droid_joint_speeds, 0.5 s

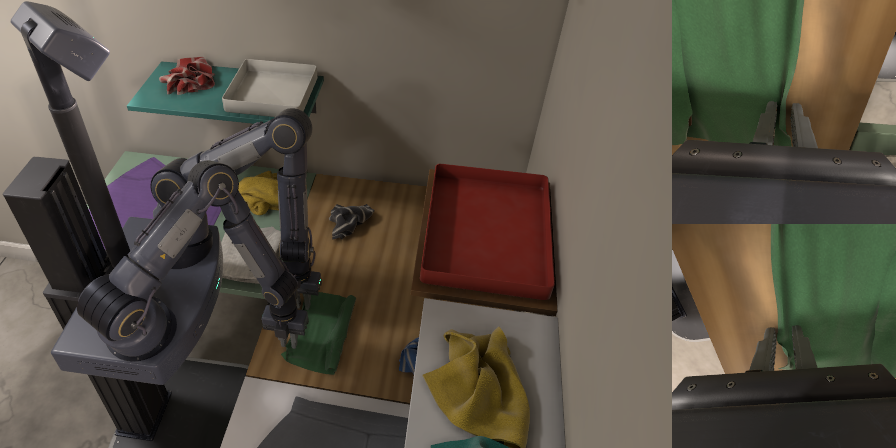R joints -61 83 -40 106 -111 -27 72, 369 8 763, 3 -1 -100, 100 -5 3, 19. L joints -2 60 0 117 -85 20 -7, 380 142 763, 3 0 -100, -100 6 -3, 16. Torso joints 568. Base. Camera 681 -927 2154, -13 70 -70, 99 16 -2

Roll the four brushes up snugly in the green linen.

[0.01, -0.01, 0.01, 0.01, 0.02, 0.02, -0.03, 0.89, 0.00, 0.00, 0.00, 0.00, -0.01, -0.01, 0.02, 0.89, 0.000, 0.000, 0.000, 0.000]
